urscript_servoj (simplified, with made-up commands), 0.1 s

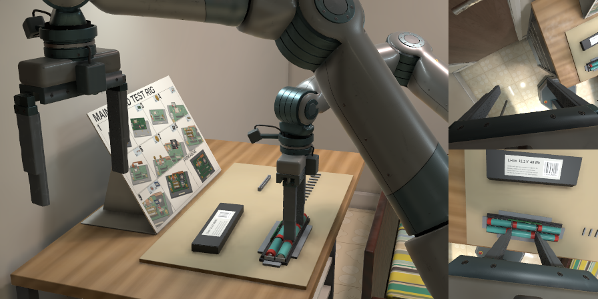R joints 119 23 -106 109 -66 78 -117, 525 -58 42, 0 0 -100, 29 -96 0, 64. L joints 142 -9 114 70 38 97 126, 559 458 307, 0 0 -100, 0 -100 0, 128. Torso joints 453. Base. Camera -47 962 599, 56 -76 -32, -81 -59 -1
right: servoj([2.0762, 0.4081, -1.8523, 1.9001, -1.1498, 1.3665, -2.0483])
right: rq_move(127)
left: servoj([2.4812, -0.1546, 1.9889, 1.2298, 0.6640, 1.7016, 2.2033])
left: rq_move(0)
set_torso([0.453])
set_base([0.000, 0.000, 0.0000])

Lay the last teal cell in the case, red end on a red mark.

right: servoj([2.0775, 0.4035, -1.8552, 1.9011, -1.1539, 1.3687, -2.0439])
right: rq_move(98)
set_base([0.000, 0.000, -0.0001])
